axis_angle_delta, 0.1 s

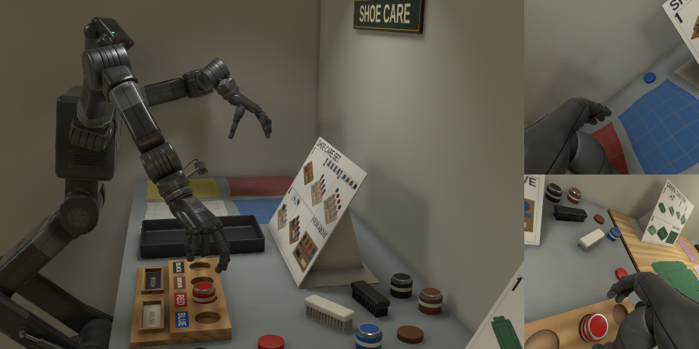R 322 -755 109, 0 0 -100, 71 -71 -1, 68, tips 15 5 124, 24 88 126, 6 89 125, -10 40 66, -22 39 60. L 502 -49 232, 0 0 -100, -100 0 0, 96, tips 15 12 123, 21 -106 124, 4 -106 125, -13 -107 122, -28 -104 102. Base. Camera 265 -1935 602, 14 96 -25, 99 -14 0

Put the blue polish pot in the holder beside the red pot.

right position: 0.0 0.2 0.1; gripper: 6.8; thumb: 0.0 0.0 0.0; index: 0.0 0.0 0.0; middle: 0.0 0.1 0.0; little: 0.0 0.0 0.0
left position: 0.0 0.2 0.0; rotation: -0.91 -0.39 0.15 0.1
base: 0.0 -0.7 0.0
